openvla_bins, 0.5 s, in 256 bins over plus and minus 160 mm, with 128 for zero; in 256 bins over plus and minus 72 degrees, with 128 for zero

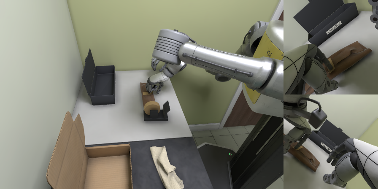R 105 -165 1080, -42 76 50, -87 -19 -45, 32, tips 15 27 134, 25 75 135, 6 75 136, -12 75 132. L 69 -17 1006, -7 76 64, 99 -1 12, 21, tips 14 -23 134, 17 -74 134, 7 -47 78, -11 -45 70. Base. Camera 1464, 1 -76 -65

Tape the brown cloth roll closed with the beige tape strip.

128 128 128 128 128 128 78 128 128 128 128 128 128 128 128 128 128 128 128 135 128 129 128 128 128 62 128 125 129 127 128 129 128 128 129 128 128 128 128 128 128
